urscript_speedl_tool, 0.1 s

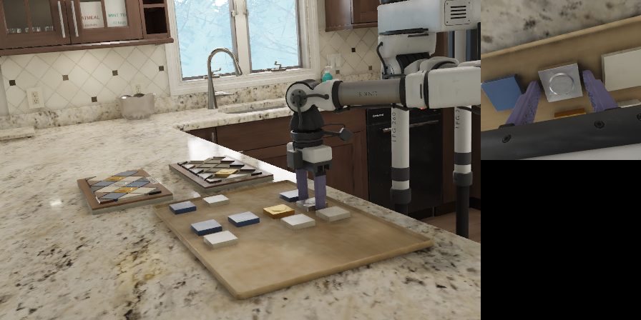R 126 327 1063, 0 100 0, 39 0 -92, 60. Base. Camera 348, -2 21 98, 100 9 0

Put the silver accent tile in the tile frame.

speedl(in_tool([0.000, 0.000, 0.000, 0.00, 0.00, 0.00]), a=5)
rq_move(155)
set_base([0.000, 0.000, 0.00])
